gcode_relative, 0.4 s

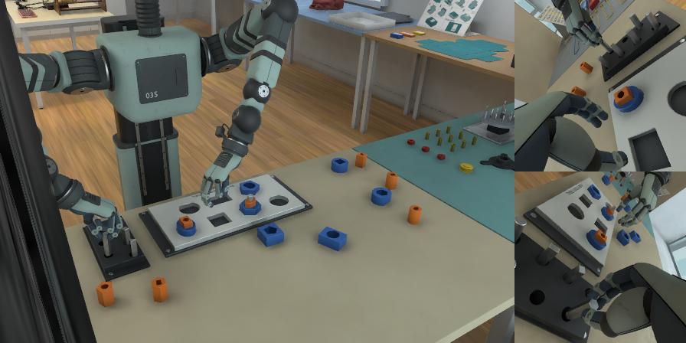R 466 -277 80, 1 0 -100, 24 97 0, 9, tips 13 29 104, 20 51 105, 5 49 105, -8 34 51. L 469 -6 94, 1 -2 -100, -39 92 -2, 43, tips 12 -11 105, 20 -67 106, 5 -67 105, -8 -34 55. Base. Camera 1344 -406 698, -75 44 -49, 50 87 1

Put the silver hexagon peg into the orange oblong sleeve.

T1 G91 G1 X-1.8 Y58.6 Z41.2 A0.1 B0.0 C-5.7 S0.0
T1 M100 (thumb) -0.1 1.4 0.3
T1 M100 (index) 0.2 -1.2 -0.1
T1 M100 (middle) 0.0 -1.1 0.1
T1 M100 (ring) 0.0 1.0 -1.5
T2 G91 G1 X10.0 Y94.6 Z-0.3 A0.0 B0.5 C23.9 S43.8
